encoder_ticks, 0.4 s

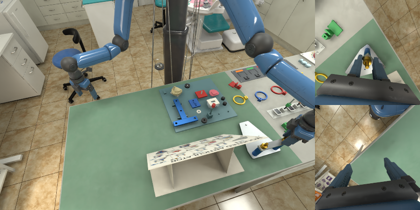R joints 24 15 88 0 -103 -24, 492 -396 86, 0 0 -100, 0 100 0, 94. L joints 45 49 36 0 -85 -151, 513 646 114, 0 0 -100, 96 -28 0, 32. Torso joints 789. Base. Camera 957 212 761, -58 -21 -79, -29 96 -4
2318,2224,3046,2048,874,1778,94,2558,2602,2462,2048,1079,332,32,789,0,0,2048

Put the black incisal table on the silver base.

2317,2224,3046,2048,874,1778,94,2558,2584,2571,2047,989,332,32,789,0,0,2048
